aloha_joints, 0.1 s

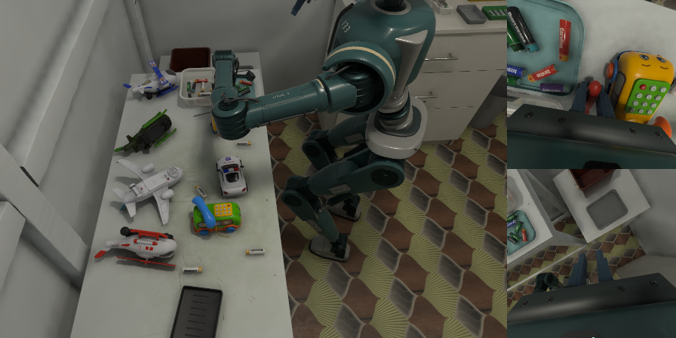R joints 96 89 -83 138 -96 78 41, 370 -307 927, 43 8 -90, 17 -99 -1, 18. L joints 80 40 -93 103 -100 82 -90, 447 154 767, 1 -1 -100, -45 89 -1, 17. Torso joints 287. Base. Camera 7 968 1614, 24 -57 -79, -92 -39 0
[1.394, 0.696, -1.621, 1.792, -1.742, 1.434, -1.562, 0.15, 1.680, 1.550, -1.456, 2.408, -1.684, 1.368, 0.710, 0.17, 0.287, 0.000, 0.000, 0.000]

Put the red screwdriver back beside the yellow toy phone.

[1.386, 0.694, -1.624, 1.787, -1.748, 1.426, -1.564, 0.12, 1.680, 1.550, -1.456, 2.408, -1.684, 1.369, 0.710, 0.17, 0.287, 0.000, 0.000, 0.000]
